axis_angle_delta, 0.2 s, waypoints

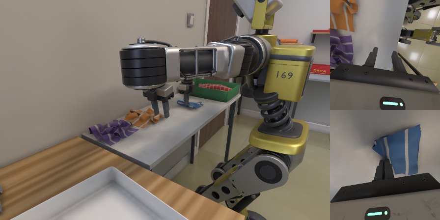R 435 -174 29, 0 -3 -100, 6 -100 3, 4. L 303 230 123, 0 -24 -97, -100 1 0, 40. Base. Camera -150 805 413, 57 -74 -35, -79 -61 1

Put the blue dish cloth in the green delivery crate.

right position: 0.0 -0.4 1.6; rotation: -1.00 -0.06 -0.03 2.0; gripper: 0.6
left position: 0.0 0.0 0.0
base: 0.0 0.0 0.0
